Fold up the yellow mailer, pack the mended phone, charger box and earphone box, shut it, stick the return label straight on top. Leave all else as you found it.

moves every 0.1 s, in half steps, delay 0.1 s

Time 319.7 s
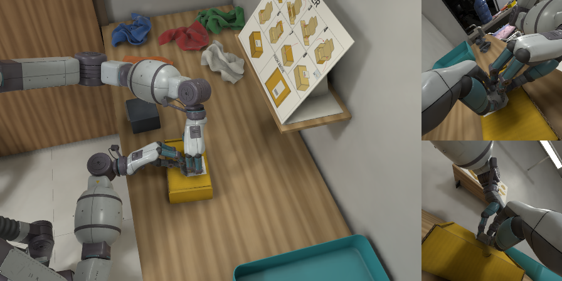C551 R472780460583555509555416506002t521545653i530567654m506569654e414788338 L484784460496600499485500599026t521466653i530419655m505420654e391749540

R500490500t500496499i500507500 Lt501499500
R496490499t500497500i500505501m500503501 L499522502m500496502
R496490499
R496488501t501504499
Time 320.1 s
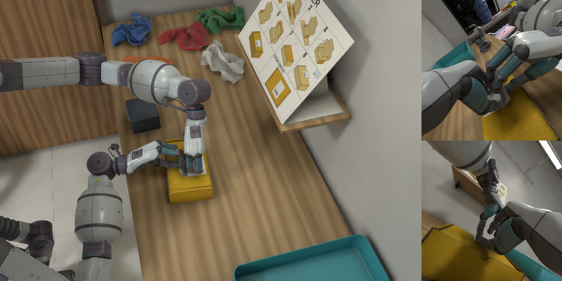C551 R472779460583555509554416506018t521535654i530574655m506574654e415787338 L484784460496600499485500599026t521466653i530419655m506420654e391749540

R494488500t500506498 Lt500499500m499496503
R494486500t500508498
R492486500t500510498 Lm499495503
R492488500500500500500t500512497
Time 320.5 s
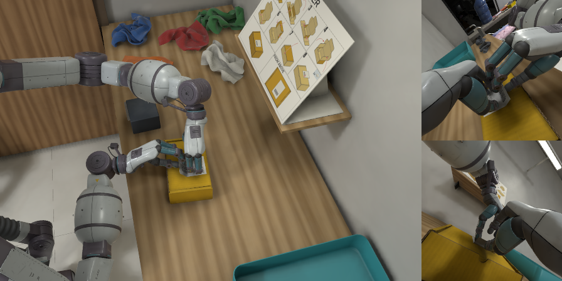C551 R472777460583554508554416506021t522533654i530574655m506575655e415787338 L484784460496600499485501599026t521466653i530419655m506420654e391749540

Rt500514497
Rt500515497 Lt500498500
Rt500503500 Lm500494503
Rt500497501
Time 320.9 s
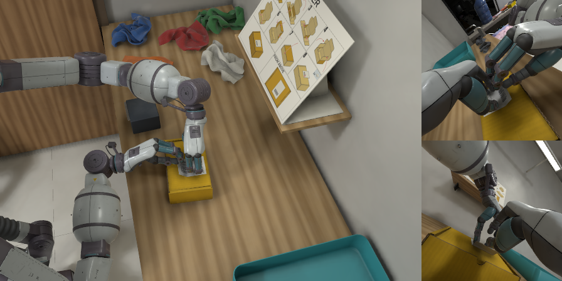C551 R470776460584554509554416506008t522546652i530574655m506575655e415787338 L484784460496600499485501599026t521465653i530419655m505419654e390749540

Rt500495501
R506504502 L500522500
R508504502 Lt500499499
hold
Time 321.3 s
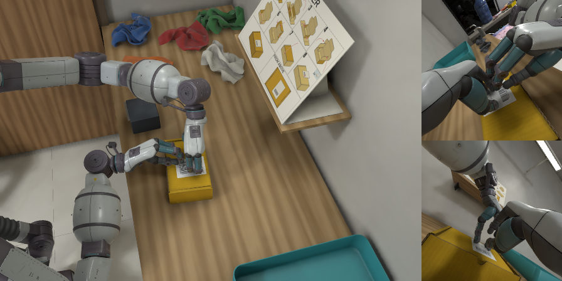C551 R471776460583554508554416506012t522542653i530574655m506575655e415787338 L484784460496600499485501599026t522465653i530419655m506419654e390749540

Lm500494503
hold
Lt500498500
R496502499 L500520500m499493504
R466498488499496502500e494500484 L500510500502500501500
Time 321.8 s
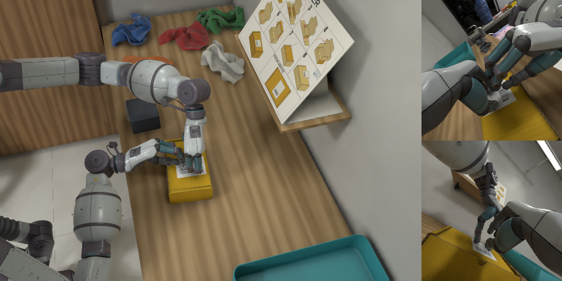C551 R471776460584554508554416506013t522541653i530574655m506575655e415787338 L484784460496600498485501599026t522466653i530419655m506419654e390749540

R441494475498492506500e489498464 L500500500502500499500
R459490461497484512500e496480432 L504490501501500496500m500492503
R492490454493474517500e509456407 L510484501502500494500t500501500
R513488452492470521500e519434393 L524490503m500501499
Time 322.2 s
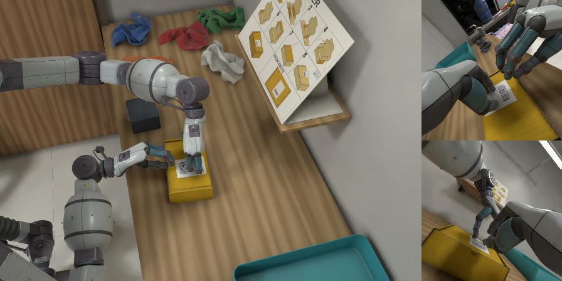C551 R463775455579559514558419512013t522541653i530574655m506575655e414786331 L484783460499600499485501599028t522464653i530419655m505413657e390749541

R517488453492468521500e518424391 L536502504m500506498
R517488453494468521500e516414392 L528512504m500506497
R517490453494468521500e513408394 L512518503
R517488455494468521500e510400399 L501518502
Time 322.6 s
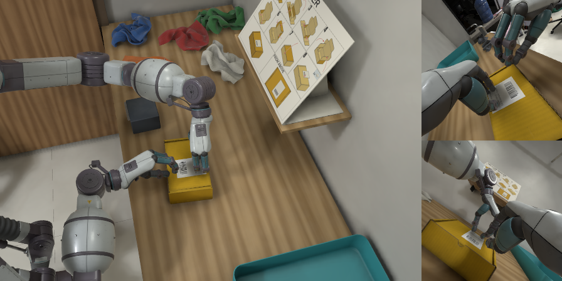C551 R465773445565571527564430531013t522541653i530574655m506575655e417771309 L490784461500600500485500599026t522465653i530419655m506418655e393747539

R516488457494470521500 L500516500
R510492472496480513500 L500516500t500502501i500501500
Lt500498500i500503499m500501500
Lt500494499i500505499m500502500
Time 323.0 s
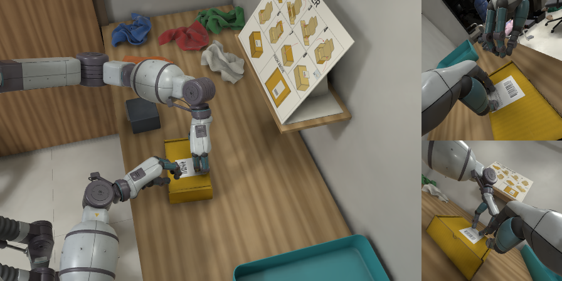C551 R466771438552578534565438544013t522541653i530574655m506575655e418753292 L490784461500600500485500599025t522465653i530419655m506419654e393748538

R506502502
Li500502500
Lt500497500i500499500
R502500499 Lt500499500i500498500
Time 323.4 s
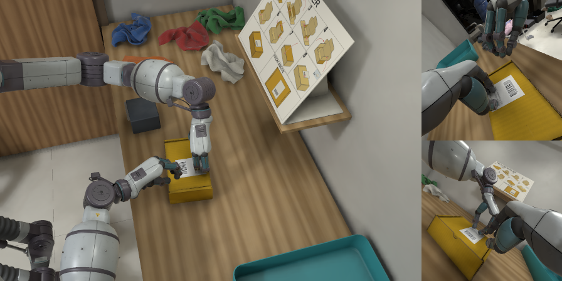C551 R467772439552578534565438544013t522541653i530574655m506575655e418753292 L490784461500600500485500599021t522463652i530424654m506420654e393748538

R501498498 Li500497500m500499500
Lt500499500
Lt499500500
Li500499501
hold
R510500493495494505500 L500510500t500499500
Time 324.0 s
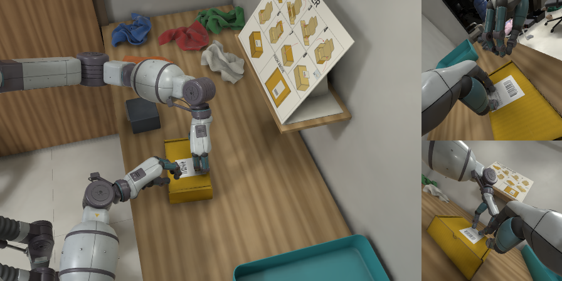C551 R467771438552578534565438544013t522541653i530574655m506575655e418753291 L490784461500600501485499599023t522463652i530421654m506420654e393748538

R524494482487484511500 L498500499
R535488472481476515500 L492490498
R536486468480472519500 L480482497t500500501
R534486468480472519500 L464484494t500503501i500498500m500499501
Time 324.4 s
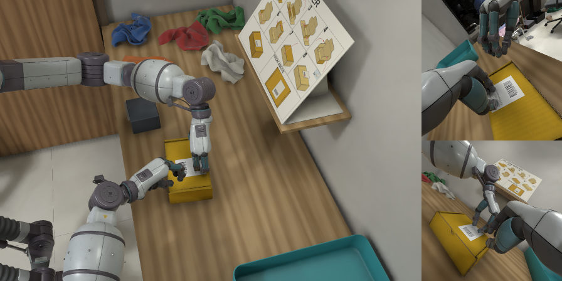C551 R471771435544584532563446555013t522541653i530574655m506575655e421743287 L489784461500600500485500599022t522463652i530420655m506420654e393748539

R533484470478472519500 L448492494e469504529
R533486472478472519500 L442500492i500499500e465506530
R535486470481472517500 L444506493e465510528
R535488470481474517500 L458512493
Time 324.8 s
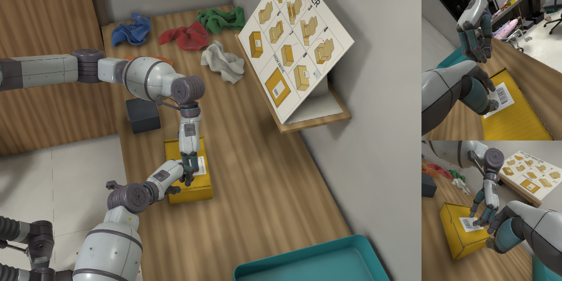C551 R477768429527593525556464574013t522541653i530574655m506575655e424724282 L480781460500600500485500599026t522465653i530419655m505419655e387748544

R535488470478474519500e525432507 L478516496
R535486472478472519500 L494518498
R535488472478472519500 L500522500
R526492480484478514500 L500516500
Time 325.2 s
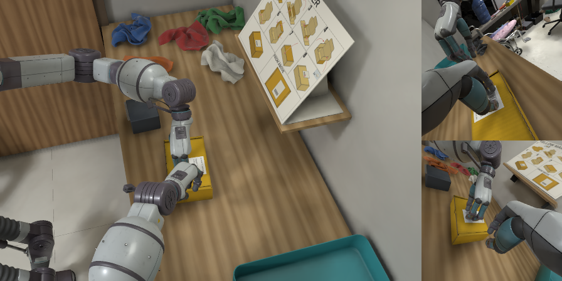C551 R483766422511598514543482588013t522541653i530574655m506575655e429711282 L474784459500600500485500599026t522465653i530419655m506419655e383750546

R513496489492490508500 L500514500
hold
Lt499500500
hold
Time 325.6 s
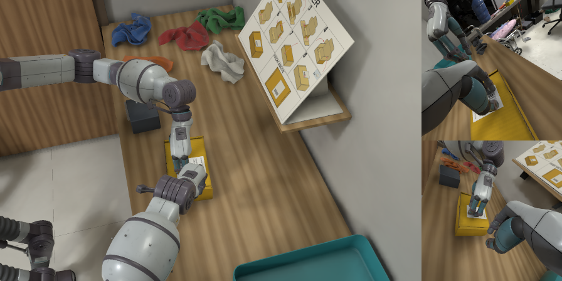C551 R486765419504600508536491593013t522541653i530574655m506575655e432708285 L474784459500600500485500599026t522466653i530419655m506419655e383750546

hold
Lm501500500
R501500502
R501500504
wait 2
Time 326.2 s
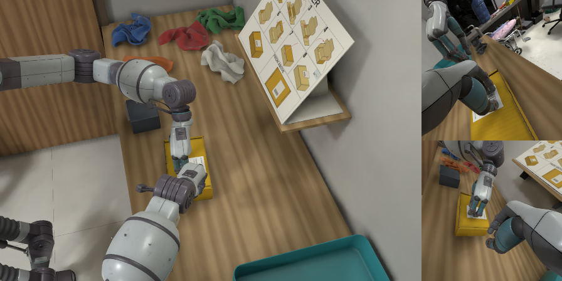C551 R486765419504600508536491593013t522541653i530574655m506575655e432708285 L474785459500600500485500599026t521465653i530419655m506419654e383750546

hold
Rt500496501i500504500m500504500 L500474506498498499500t499504500i500496500m499495500
Rt500493501i500507500m500507500 L500440516498496499500t499508500i500491500m499491500
Rt500490500i500510500m500510500 L499432548498490499500t500511500i500490500m500489500
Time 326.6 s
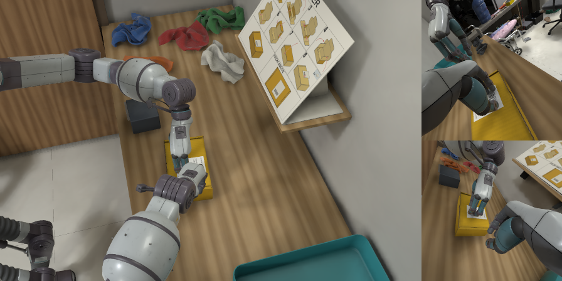C551 R486765419503600508536492593017t522539653i530576655m506577655e432708285 L474781459500600500484500599031t521467653i530417655m506416654e383750546

Rt500489500i500511500m500511500 L497456576499484502500i500492500m500492500
Rt500489500i500511500m500511500 L496474596500480500500m500496500e453476549
Rt500491500i500509500m500508500 L497480599500480500500e449476548
Ri500505500 L497484599500480500500e450478544
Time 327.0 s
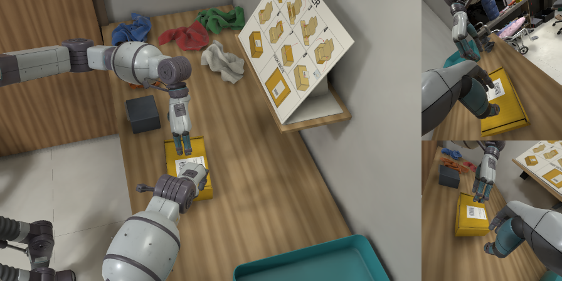C551 R486765419504600508536491593043t522527654i530590655m506590655e432708285 L473772475500600500472500596049t521477653i530407655m506407654e378745554

L498484597500480500500e451480540
L498482597500478500500
L498480597500480500500
L496482596500480500500
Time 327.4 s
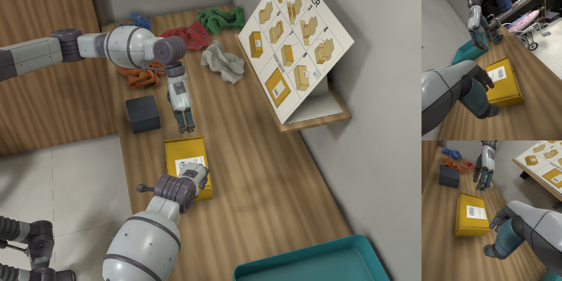C551 R486765419504600508536491593050t521523653i530593655m506593655e432708285 L473768496500600499458501591050t521477653i530407655m506407654e367740563

L496486590500482500500
L498490558502488501500
hold
L502500501
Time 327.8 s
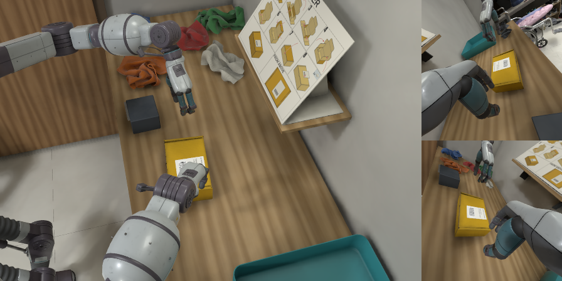C551 R486765420504600508536491593050t521523653i530593655m506593655e432708285 L472765511500600500449501586050t521477653i530407655m506407654e359737568

L501502498500500500500
hold
L500500500
R498500499
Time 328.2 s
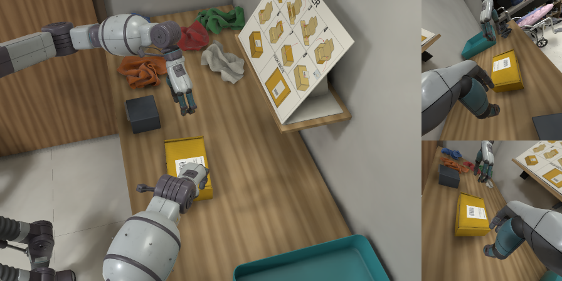C551 R486765419504600508536491593050t521523653i530593655m506593655e432708285 L472766511500600500449500586050t521477653i530407655m506407654e359737568

R498498499
hold
hold
hold
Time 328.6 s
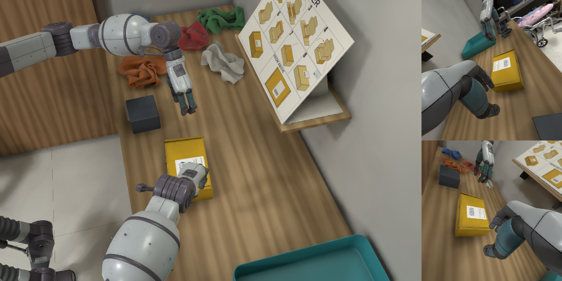C551 R486764419504600508536491593050t521523653i530593655m506593655e432708285 L473765511500600500449500586050t521477653i530407655m506407654e359737568

hold
hold
hold
hold
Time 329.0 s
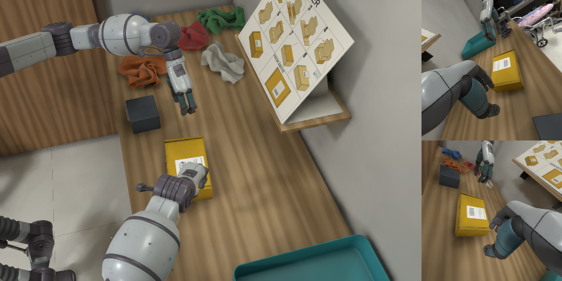C551 R486764419504600508536492593050t521523653i530593655m506593655e432708285 L473765511500600500449500586050t521477653i530407655m506407654e359737568

hold
hold
hold
hold
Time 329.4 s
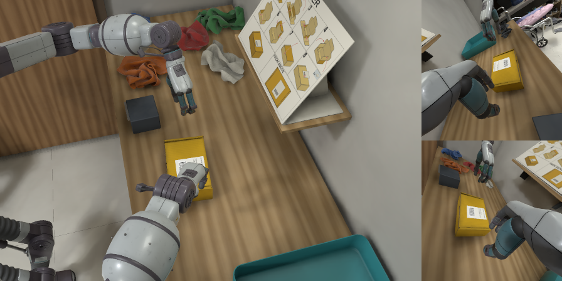C551 R486764419504600508536491593050t521523653i530593655m506593655e432708285 L473765511500600500449500586050t521477653i530407655m506407654e359737568

done
